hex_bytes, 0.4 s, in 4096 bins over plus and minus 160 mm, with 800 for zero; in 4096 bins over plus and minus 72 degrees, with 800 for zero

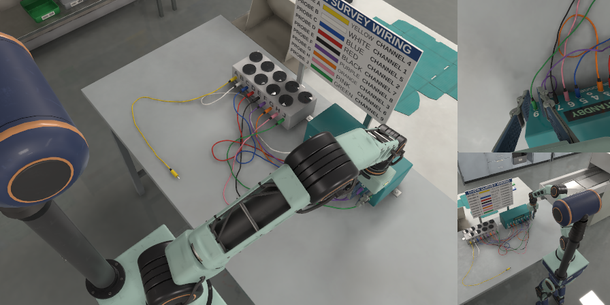R 351 1044 524, 1 100 1, -60 0 80, 19. Base. Camera 1134, -2 84 55, 100 2 0

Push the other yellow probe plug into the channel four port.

B2CBB67DD7FF809989D0D800800800
